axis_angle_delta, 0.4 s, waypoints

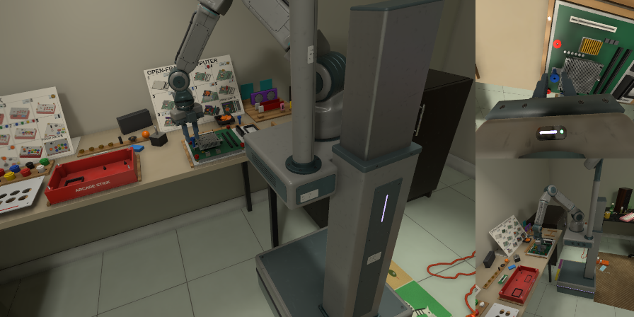R 373 369 80, 0 0 -100, 25 -97 1, 27. Base. Camera -582 492 544, 81 -25 -52, -35 -93 -11

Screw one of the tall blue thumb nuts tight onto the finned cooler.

position: -0.1 0.0 0.0; rotation: 0.96 0.28 -0.07 0.4
